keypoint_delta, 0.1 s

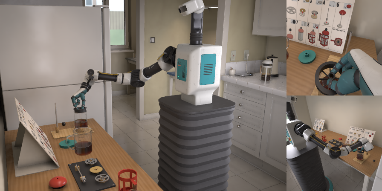R -393 538 1703, 24 84 -48, -90 0 -44, 5, tips 15 33 125, 15 61 126, 7 45 65, -10 42 58, -22 41 52. Base. Camera 686, 0 26 97, 100 -1 0

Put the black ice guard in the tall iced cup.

R508500484484515523492515527t500506499i501493498m500499501r500500500l500500500 B500500500
